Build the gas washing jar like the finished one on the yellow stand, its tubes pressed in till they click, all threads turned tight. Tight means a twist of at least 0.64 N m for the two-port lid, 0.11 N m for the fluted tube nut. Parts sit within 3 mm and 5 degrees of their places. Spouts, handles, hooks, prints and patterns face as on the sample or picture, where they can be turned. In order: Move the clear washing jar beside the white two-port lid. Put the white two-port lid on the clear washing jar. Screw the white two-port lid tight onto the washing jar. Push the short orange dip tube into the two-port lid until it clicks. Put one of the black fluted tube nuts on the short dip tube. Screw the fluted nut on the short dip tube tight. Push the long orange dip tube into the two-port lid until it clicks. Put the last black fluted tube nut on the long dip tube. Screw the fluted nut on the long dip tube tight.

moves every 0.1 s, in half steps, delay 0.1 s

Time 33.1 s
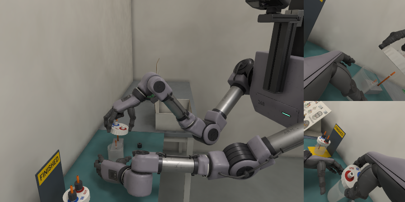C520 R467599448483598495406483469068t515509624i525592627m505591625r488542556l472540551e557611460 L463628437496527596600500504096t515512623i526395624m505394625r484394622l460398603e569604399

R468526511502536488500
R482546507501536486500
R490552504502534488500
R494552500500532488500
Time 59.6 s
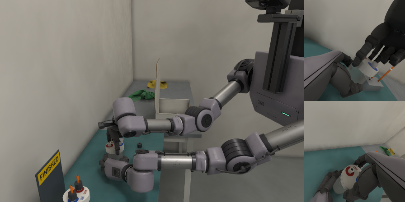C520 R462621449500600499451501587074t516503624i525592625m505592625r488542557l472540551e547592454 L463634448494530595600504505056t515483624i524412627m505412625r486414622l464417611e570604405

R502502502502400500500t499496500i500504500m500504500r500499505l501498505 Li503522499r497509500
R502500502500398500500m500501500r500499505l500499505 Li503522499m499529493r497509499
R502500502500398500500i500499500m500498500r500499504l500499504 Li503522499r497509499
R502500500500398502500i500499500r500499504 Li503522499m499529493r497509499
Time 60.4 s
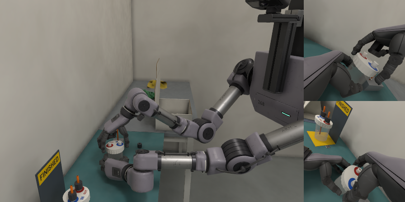C520 R462621449500600501408500460082t515499624i525595626m505596625r489540566l473537559e554612466 L463634448494530595600504504056t515483624i524412627m505412625r486414622l464417611e570604405

R502500502498398498500 Li503522499m499529493r497509500
R502500500498398498500 Li503522499m499529493r497509500
R502500502498424498500 Li503522499m499529493r497509499
R502500502498464498500 Lt504446475i503522499m499529493r497509499l500498499
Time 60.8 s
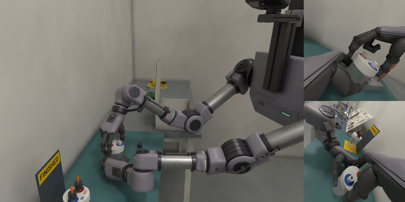C520 R462621449499600501458500409081t515499624i525595626m505595625r489540566l473537559e544606479 L463634448494530595600504504056t515483624i524412627m505412625r486414622l464416611e570604405

R502502502 Li503522499m499529493r497509500
Li503522499m499529493r497509500
Li503522499m499529493r497509500
Li503522499m499529493r497509500
Rt500502500i500498500m500498500 Li503522499m499529493r497509500
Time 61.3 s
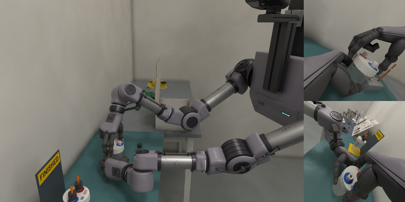C520 R462621449500600500466500406081t515499624i525595626m505595625r489540566l473537559e541603481 L463634448495530595600504504056t515483624i524412627m505412625r486413622l465418611e570604405

R504502498t500505500i500496500m500495500 Li503522499m499529493r497509500
R506500496502502500500i500496500 Li503522499m499529493r497509499
Rt500504500i500495500m500495500 Li503522499m499529493r497509499
Rt500499500i500496500m500495500 Li503522499m499529493r497509500
Ri500495500m500495500 Li503522499r497509500
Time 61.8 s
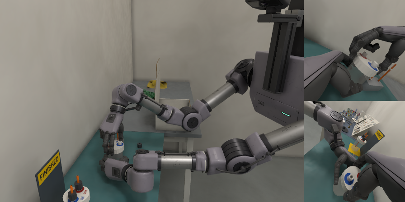C520 R463621448500600501465501406072t515502624i524590625m505589625r489540566l473537559e541604480 L463634448495530595600504504056t515483624i524412627m505412625r486414621l465418611e570604405

R502502498500502500500i500495500m500495500 Li503522499r497509500
R502502500500504500500i500495500m500501500 Li503522499r497509500
R502502500500514500500i500495500m500501500 Li503522499r497509500
R502502500500546500500i500500499m500499500 Li503522499r497509500
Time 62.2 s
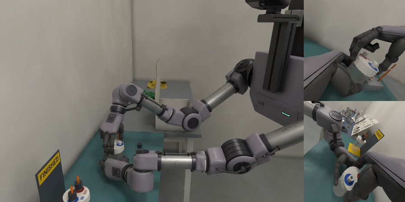C520 R463621448500600501463501407071t514500624i524585625m505588626r489540566l473537559e542604480 L463634448495530595600504504056t516483624i524412627m505412625r486413622l465418611e570604405

R502504500500578500500t501522500i499491499m500489498r500500499l500500499 Li503522499r497509499
R502504500500592500500t503541496i499481498m500480496r500500497l500500497 Li503522499r497509499
R500504502500596500500t504551489i498474496m500474493 Li503522499r497509499
R502504502500598500500r500500497l500500497 Li503522499r497509500
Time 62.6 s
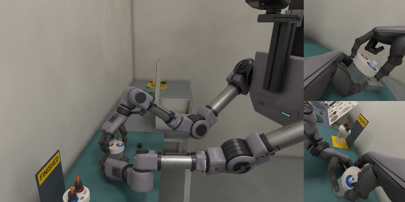C520 R462621448501600500419500441066t514504625i524584625m505587625r489540564l473537558e549610474 L463634449495530595600504504056t516483624i524412627m505412625r486414621l465418611e569604405

R502504502502596500500t505550488i498473495m500472493r500500497l500500498 Li503522499r497509500
R502506502502594498500l500500498 Li503522499r497509500
R504506502502590498500i498472495r500500497l500500498 Li503522499r497509500
R506506502504570498500 Li503521499r497509500
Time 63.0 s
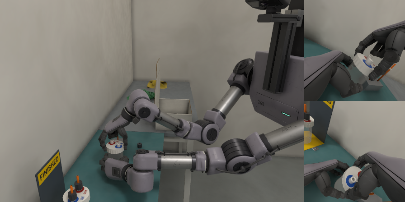C520 R462621448500600498400500506065t513506625i524584625m505587625r489540561l473537555e556611461 L463634449495530595600505504056t515483624i524412627m505412625r486414621l465418611e570604405

R508506502504544498500t506548488r500501497l500501498 Lt504445474i503521499r497509500
R506506502502534498500 Li503521499r497509500
R508508502500534496500 Li503521499m499529493r497509500
R508508502500534496500m500471492r500501499l500501499 Li503521499r497509500
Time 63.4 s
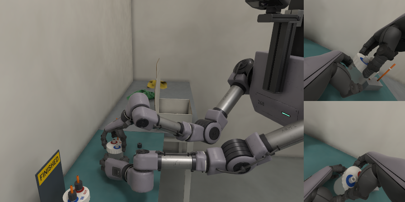C520 R462621448499600500408499539065t514506625i524585625m505587625r488541557l473538553e557608456 L463634449495530595600505504056t515483624i524412627m505412625r486414622l465418611e570604405

R508508500500532496500 Li503521499m499529493r497509499
R508508500500532496500 Li503521499m499528493r497509499
R508508500500532496500r500501499l500501499 Li503521499m499528493r497509500
R510508500500532496500 Li503521499m499528493r497509500
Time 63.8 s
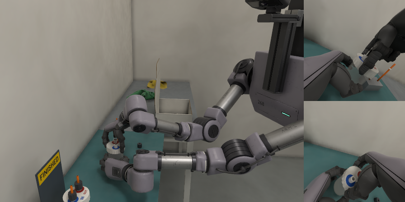C520 R461621448498600499420499560065t514506625i524585625m505587625r488542557l472539552e555604455 L463634449495530595600505504056t515483624i524412627m505412625r486414621l465417611e570604405

R510508500500532496500 Li503521499m499528493r497509500
R510510500500532494500 Li503521499m499528493r497509500
R508510500500534494500 Li503520499m499528493r497509500
R510510500500534496500 Li503520499m499528493r497509500
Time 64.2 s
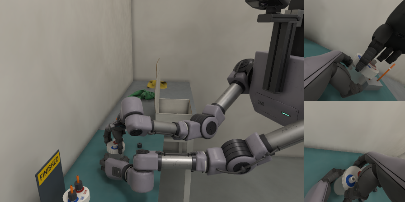C520 R461621449498600500436499577065t514506625i524585625m505588625r488542556l472540551e552600454 L463634449495530595600505504056t515484624i524413627m505412625r486414622l464417611e570604405

R512510500500534496500 Li503520499m499528493r497509499
R512510500498534494500 Li503520499m499528493r497509499
R510510500498532494500t509547489m500470492 Li503520499m499528493r497509499
R512510500498526494500 Li503520499m499528493r497509500
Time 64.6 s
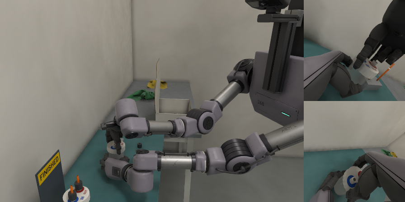C520 R461621449498600500457499590064t509507624i524584625m505588625r488542556l472540551e548593453 L464634449496530595600505503056t514484624i524413627m505412625r486414622l464417611e570604405

R514510497498520494500t512547489 Li503520499m499528493r497509500
R512510498498516494500 Li503520499m499528493r496509500
R512512498498516494500t513547488 Li503520499m499528493r496509499
R512512498498516496500 Lt507445474i503520499m499528493r496509499
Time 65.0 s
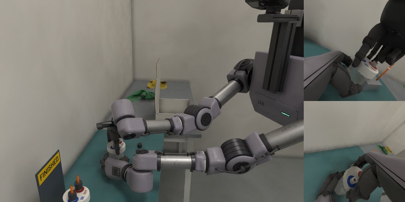C520 R461621449498600501464499593064t510507624i524584625m505588625r488542556l472540551e546590453 L464634449497530595600505502056t513484624i524413627m505412625r486413622l464417611e569604405

R512512498498516496500t514548488 Li503520499m499528493r496509499
R512512498498518494500 Li503520499m499528493r496509500l500498499
R504502500500498500500 L504502500500500500500i503520499m499528492r496509500
Rt516548488 Li503520499m499528492r496509500
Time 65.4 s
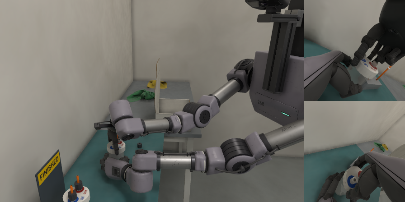C520 R461621449498600501470498596064t510506624i524584625m505588625r488542556l472540551e545588453 L464634449498530595600505501056t514483624i524413627m505412625r486413622l464417611e569603404

Li503521499m499529492r496509499
Lt507446475i503522499m499530492r496509499
Li503522499m499530492r496509499
R500502500498502498500 Lt504462488i501514500m499520496r499506500
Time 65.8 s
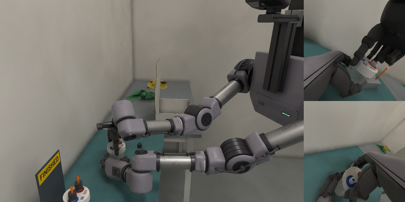C520 R461621449497600501466497594065t513505625i524583625m505587625r488542556l472540551e546590453 L464634448499530595600504500056t514482624i524412627m505411625r486412622l465418611e568602404

R500502500498498498500 L498500502t501491499i501503500m500505500r499501500l500499500
R500502500500494498500 L500498502t500501500i500499500m500500501r500499500
R502502500500492498500m499473493 Lm500499500
R500502500498492498500 Lt500501500r500499500l500499500
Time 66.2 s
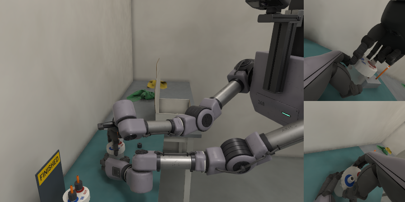C520 R461621449497600501462497592064t521504625i524583625m505585625r488542556l472540551e547591453 L464634448498530595600504500060t514484624i524409627m505409626r485411622l465418611e569603404

R498502502t501551488m500476494 L498498502i500500501l500498500
Rt498550488 L498498502t500503500i500498501m500497500r500496500l499496499
R500502500 L500496500t501507500i501491499m500493500r499493500l498491497
Rt498550488 Lt501512500i501488497m500491500r499491500l497488496
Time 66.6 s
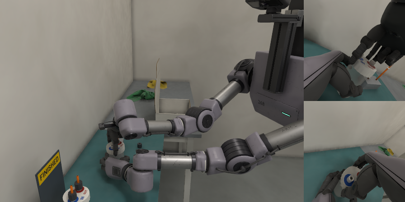C520 R461621449497600500459499591064t522504625i524583625m505585625r488542556l472540551e547592453 L464633449497530595600505502066t514487624i525405627m505407626r485408622l464415610e569603404

Lt501511500i501488496m500494500l498491497
Lt500509500i501494498m500498500r500498500l499493497
Lt500504501i500499500m500501500r500501500
Rt500550488m500474493 L500500500m500502500r500503500l500499500
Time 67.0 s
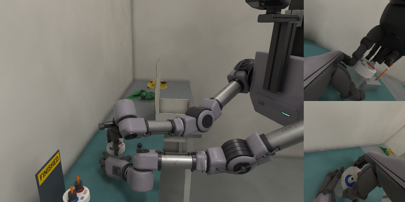C520 R461621449497600500460499591064t519505625i524583625m505585625r488542556l472540551e547592453 L464633449497530595600505502087t515500624i526395624m505400626r485401622l462405607e570604405

Lt501500500m500503500r500503500l500501501
Lm500503500r500503500
Li500501501m500503500r500503500l501502501
Lm500503500l500502501
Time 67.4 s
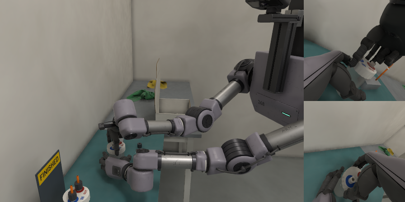C520 R461621449497600500460499591064t516504625i524583625m505585625r488542556l472540551e547592453 L464633449497530595600505502086t515500624i526395625m505404626r485405622l462405607e570604405

Li500502501
Li500502500m500502500
Li500502500
R502502500502494500500 Li500502500
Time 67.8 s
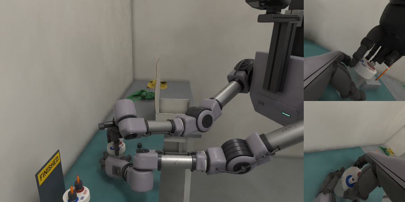C520 R461621449497600500460499591064t516504625i524583625m505585625r488542556l472540551e547592453 L464633449497530595600505502083t515500624i526399626m505406626r485406622l462407608e570604405

R502502500502486500500 Li500502500
R502502498500478500500 Li500502500
R500502498500472500500 Li500502500
R500502498500472500500t502550488i498474495 Li500502500
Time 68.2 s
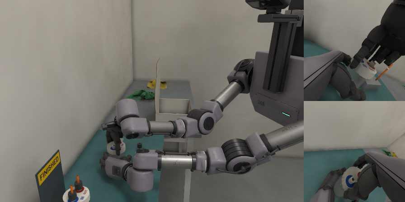C520 R461621448497600500449499586064t516504625i524583625m505585625r488542556l472540551e549595453 L464633449497530595600505502081t515500624i525401626m505407626r485406622l462407608e570604405

R500502500502478500500 Li500503500
R502500500502486500500 Li500503500
Li500503500
Li500502500
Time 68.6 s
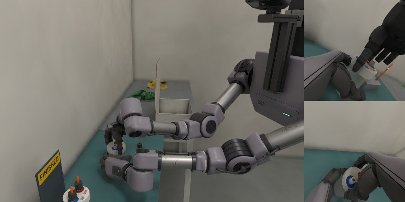C520 R461621448498600500438498578064t513504624i524582625m505586625r488542556l472540551e551599454 L464633449497530595600505502079t515500624i525405626m505407626r485406622l462407608e570604405

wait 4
R498502500
hold
hold
Rt505548490i498476496m500475494
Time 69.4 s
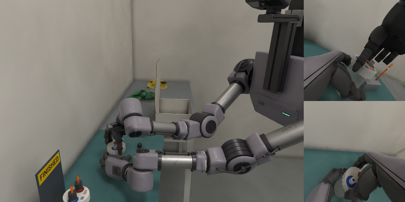C520 R461621448498600500438498578064t513504624i524582625m505586625r488542556l472540551e551599454 L464633449497530595600505502078t515500624i525406626m505407626r485406622l462407608e570604405

R500500502500500498500t502524499i499488499m500488498
R500500502500500496500t500499500i500499500m500499500
Ri500501500m500501500
hold
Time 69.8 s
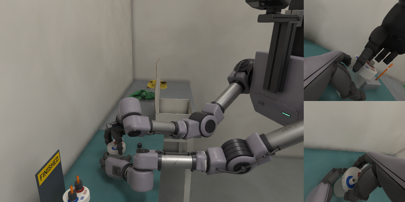C520 R461621448500600500438500578068t513501624i524583625m505586626r488542556l472540551e551598454 L464633449497530595600505502078t515500624i525406626m505407626r485406622l462407608e570604405

R500500498t500501500i500501500m500501500
Rt501500500i500502500m500501500
Rt500496500i501506500m500505500r500500501l500500501
R500498500t501495500i501509500m500509500r500499505l500499504
R500488500t501495500i501510500m500510500r500497506l501498505 L498498498500500498500
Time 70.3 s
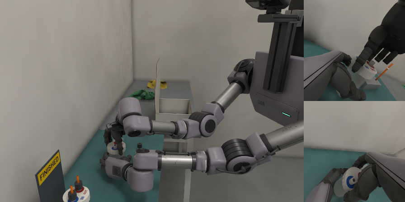C520 R461621448500600500438500578078t513498624i524590625m505593626r488542557l472540552e551598454 L464633449497530595600505502078t515500624i525406626m505407626r485406622l462407608e570604405

R500476500t502498500m500506500r500498507l501498506 L498494496502502496500
R498466500t501500500m500501499r500499505 L496492496502502496500
R498460500t501502500m500498499l500500503 L496492494502502496500
R500462500m500498500r500500502 L498490496504502496500
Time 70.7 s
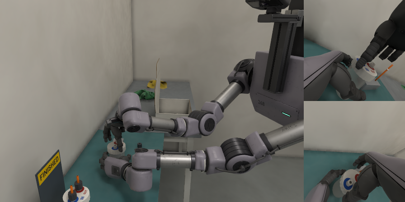C520 R461616448499600500438500578086t515496624i525596625m505598625r489540564l473537558e550596453 L464632448499529596600502501078t515500624i525406626m505407626r485406622l462407608e569602404

R500470500 L498492496504502496500
R500482500
R500494500 L500500498500502498500
L500500500
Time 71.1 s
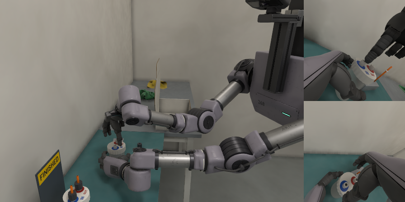C520 R461611448499600500438500578083t515497624i525596625m505596625r489540566l473538559e548593453 L463631447501527596600500499078t515500624i525406626m505407626r485406622l462407608e567601403

hold
hold
R500500508500496500500t500503500i500498500m500499500 Lt500497500i500501500m500501500r500502500l500501501
R499500520500490500500t500506500i499495500m500495500 L500500502t500494500i500505500m500505500r500505500l501504502
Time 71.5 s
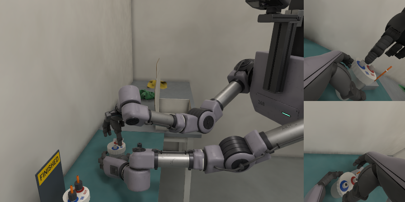C520 R461611448500600500438500578083t515498624i525596625m505596625r489540566l473538559e548593453 L463631447501527596600500499078t515500624i525407626m505407626r485407622l462407608e567600402

R496502540500480500500t500509500i499492500m500492500 L502500504500498502500r500505500l501503501
R494500554500472500500t500510500i499490500m500490500 Lt500494500i500505500m500505500r500505500l501503501
R496502564500466500500t500511500i499489500m500489500 Lt500495500i500505500m500505500r500505500l501504500
R495502566500462500500t500512500i499489500m500489500 Lt500495500i500505500m500505500r500505500l501504500
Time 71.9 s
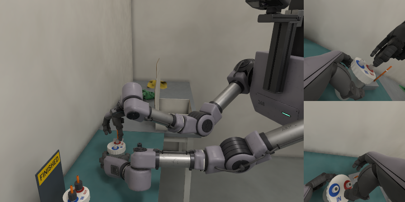C520 R460611457500600500426500567063t515508624i524586625m505586625r489540566l473538559e549599457 L464631448500527596600500500066t515493624i524412625m505412626r486413622l464413610e568601403

R494506562500462500500t500511500i499489500m500489500 Lt500495500i500505500m500500499r500505500l500502499
R494512558500460500500t500510500i499490500m500489500 Lt499500500i500505500m500499500r500505500
R496526550500460500500t500508500i500495500m500495500 Lt501477497i499511499m500507499l500501498
R496538542500462500500t500502500i500495500m500495500 Lt503454488i498522497m500514498r500506500l500502499
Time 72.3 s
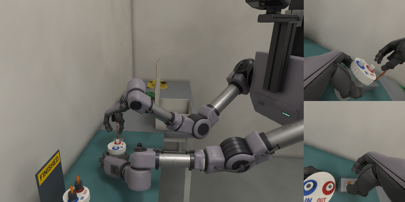C520 R459613470500600500410500543036t515521624i523572625m505572626r489540566l473538559e549607468 L464631448500527596600500500062t515492624i524417625m505414625r486418622l465418610e568601403

R499546530500464500500t500502500m500497500 L500500500t506438474i497532493m500518496r501508499
R499544516500468500500t500503499i500497499m500496499 Lt506441475r501509499
R500536506500476500500t501516496i499492498m500492497r500500498l500500498 L500504500t507440473i497535491m500521495l500502500
R500522502500486500500t500501500i500499500m500499500r500500501l500500501 L500506498l501503500
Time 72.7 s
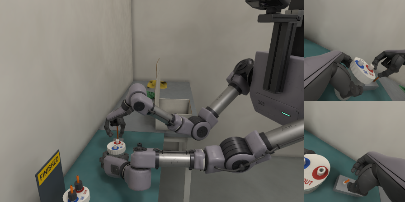C520 R458622476500600500402500519027t515525624i522568625m505568625r489540566l473538559e551614477 L464630448500527596600500500056t514487624i524417625m505415625r486417622l465420609e568601403

R500510500t500504500i500498500m500497500r500500499l500499500 L500510498
R500504500500498500500t499493502i500504501m500504501r500500501l500500501 L502512498
L502512498
hold
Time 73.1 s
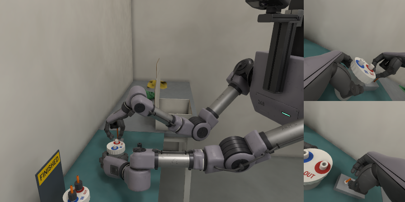C520 R458624476500600500401500514023t515528624i522567625m505567625r489540565l473537559e552616479 L463631448500527596600501500056t516487624i524417625m505416625r486417622l466423609e567600403

L504512498
hold
Rt500502500i500499500m500499500
R502508500t500505500i500495500m500496500
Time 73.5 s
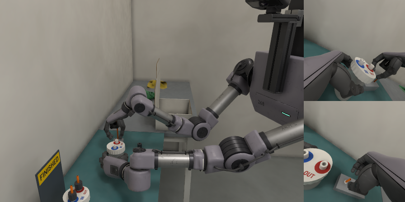C520 R458624476500600500401500514028t515526624i522569625m505569625r489540566l473538559e552616479 L463631448500527596600501500056t516487624i524417625m505416625r486417622l466423609e567600403

R502514500t500505500
R502522500t500505500i500495500m500496500
R500526500t500504500i500495500m500496500
R502528500t500504500i500495500m500496500
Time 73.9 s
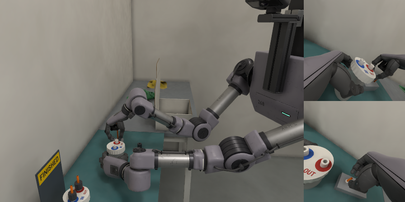C520 R458628476500600500401500514015t515532624i522562625m505563625r489540566l473538559e554617480 L463631448500527596600501500056t516487624i524417625m505416625r486417622l466423609e567600403

R502528500t500504500i500495500m500496500
R502524498t500504500i500495500m500496500
R502518498500502500500t500504500i500495500m500496500
R502512500t500504500i499495500m500496500
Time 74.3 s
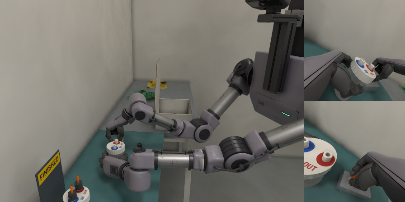C520 R458632476500600500401500514006t515536624i521557625m505559625r489540566l473538559e555619480 L463631448500527596600502500056t516487624i524417625m505416625r486417622l466423609e567600403

Rt500504500i499495500m500496500
Rt500504500m500496500
Rt501500500m500495500
Rt500503499i500497499m500499500
